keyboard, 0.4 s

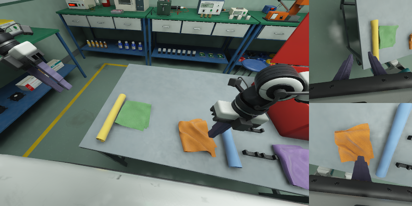R 231 402 157, -10 99 -4, 99 9 -14, 0. L -392 309 325, 37 93 -6, 92 -37 -13, 51. Base. Head 8 52. Camera 1294, 0 79 62, 100 0 0

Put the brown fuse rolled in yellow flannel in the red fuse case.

B -23 0 2.9
